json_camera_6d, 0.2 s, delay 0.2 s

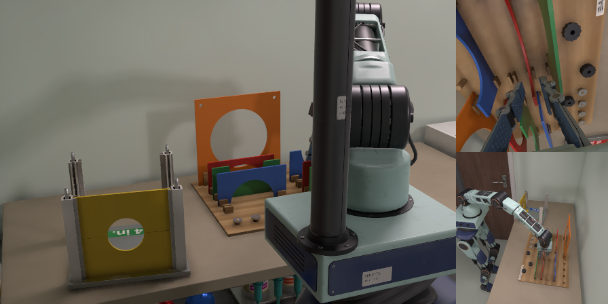R 239 29 1695, -24 94 24, 31 31 -90, 30. Base. Camera 696, -2 -94 -33
{"arm": {"position": [0.239, 0.029, 1.695], "rotation": [0.917, 0.144, 0.371, 0.315, 0.309, -0.898], "gripper": 0.030}, "base": [0.000, 0.000, 0.000]}

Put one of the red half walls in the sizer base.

{"arm": {"position": [0.239, 0.029, 1.695], "rotation": [0.918, 0.143, 0.371, 0.314, 0.311, -0.897], "gripper": 0.000}, "base": [0.000, 0.000, 0.000]}
